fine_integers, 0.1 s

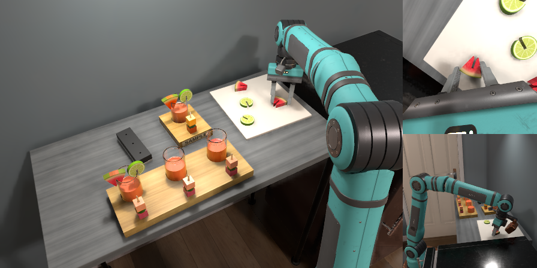R 696 -159 906, -23 13 -97, 49 87 1, 46. Base. Camera -83 330 1625, 69 -18 -70, -29 -96 -5
69560,-15879,90580,-7225,-27940,-1030,4595,0,0,0

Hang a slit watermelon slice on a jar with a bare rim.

69582,-15882,90697,-7222,-27929,-1037,4216,-16,0,0
